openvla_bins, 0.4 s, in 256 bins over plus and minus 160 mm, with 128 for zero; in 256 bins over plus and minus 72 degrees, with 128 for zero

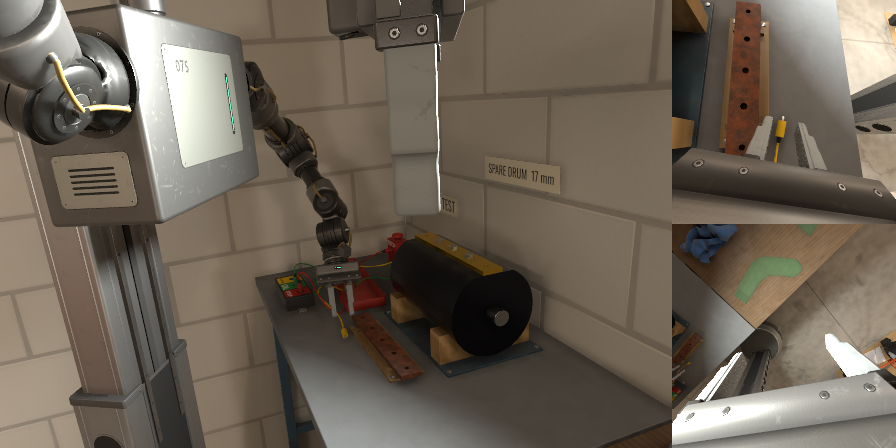R 50 -33 268, 9 96 26, -21 28 -94, 110. L 17 219 1142, 12 94 -33, -99 11 -7, 32. Base. Camera 577, -9 -96 -26

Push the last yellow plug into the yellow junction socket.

128 128 128 128 128 128 255 126 156 136 128 128 128 75 128 128 128
